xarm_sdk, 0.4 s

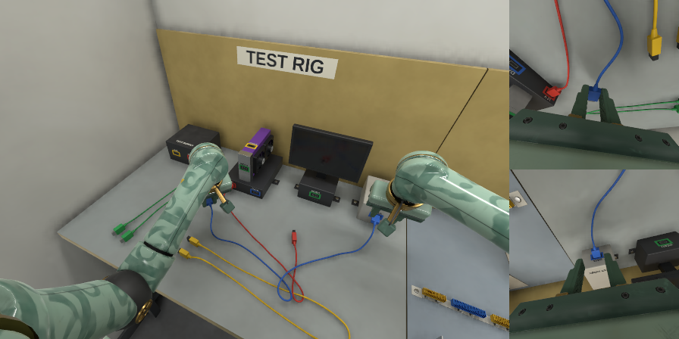R 615 -93 118, 36 0 -93, 1 100 1, 36. L 504 358 66, 21 27 -94, -77 64 1, 20. Base. Head 25 41. Camera 137 36 598, 68 32 -66, 43 -90 0
right.set_servo_cartesian([614.6, -92.8, 117.7, 179.5, 21.1, 179.2])
right.set_gripper_position(276)
left.set_servo_cartesian([504.0, 357.6, 65.6, 179.3, 20.1, -129.9])
left.set_gripper_position(153)
base.move(0.0, 0.0, 0.0)
head.move(25.4, 41.1)

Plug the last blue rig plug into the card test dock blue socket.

right.set_servo_cartesian([614.4, -92.5, 117.7, 179.5, 21.1, 179.2])
left.set_servo_cartesian([508.1, 299.4, 62.2, 180.0, 20.1, -160.6])
left.set_gripper_position(2)
